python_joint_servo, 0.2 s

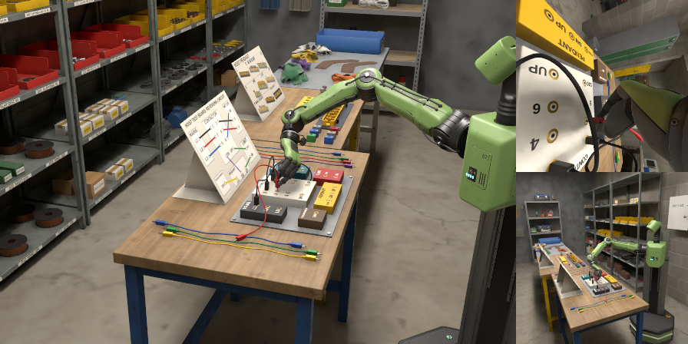R joints -34 109 75 56 26, 503 -474 874, 62 4 -78, 0 100 5, 1, tips 16 35 124, 16 58 125, 6 45 63, -10 43 56. Torso joints 540. Base. Camera 1358 1101 1676, -41 -82 -40, -90 44 1
arm.servo_j([-0.601, 1.896, 1.318, 0.985, 0.461])
arm.gripper.move(0.001)
arm.move_thumb(0.016, 0.035, 0.124)
arm.move_index(0.016, 0.058, 0.125)
arm.move_middle(0.006, 0.045, 0.063)
arm.move_ring(-0.010, 0.043, 0.056)
torso.move(0.540)
base.move(0.000, 0.000, 0.000)

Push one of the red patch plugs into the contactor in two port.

arm.servo_j([-0.593, 1.897, 1.319, 0.981, 0.472])
arm.gripper.move(0.000)
arm.move_thumb(0.018, 0.046, 0.121)
arm.move_index(0.018, 0.048, 0.122)
arm.move_ring(-0.010, 0.044, 0.056)
torso.move(0.535)
